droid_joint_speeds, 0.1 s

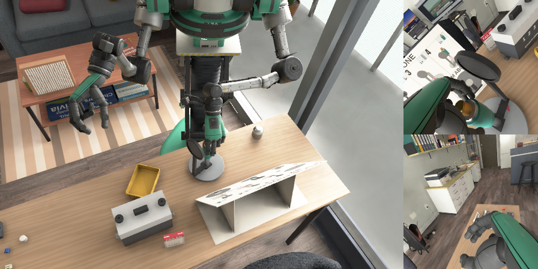R joints 47 13 6 102 -4 -90 70, 622 -348 496, 69 30 -66, 41 -91 1, 27, tips 15 26 125, 24 67 126, 7 68 126, -10 40 66, -21 39 59. L joints 49 19 -73 100 15 -87 76, 461 -23 162, 0 -2 -100, -100 -9 0, 53, tips 15 -12 125, 24 -80 125, 7 -81 126, -10 -41 66, -21 -40 59. Torso joints 363. Base. Camera 1107 -125 1109, -59 7 -80, 5 100 4

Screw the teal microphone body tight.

[0.01, 0.00, -0.01, 0.01, -0.01, -0.01, 0.00, 0.71, 0.000, 0.000, 0.000, 0.000, 0.000, 0.000, 0.000, 0.000, 0.000, 0.000, 0.000, 0.000, 0.000, 0.000, 0.000, -0.03, -0.23, 0.05, -0.19, -0.14, -0.39, 0.38, 0.44, 0.000, 0.000, 0.000, 0.000, 0.000, 0.000, 0.000, 0.000, 0.000, 0.000, 0.000, 0.000, 0.000, 0.000, 0.000, -0.002, 0.000, 0.000, 0.00]
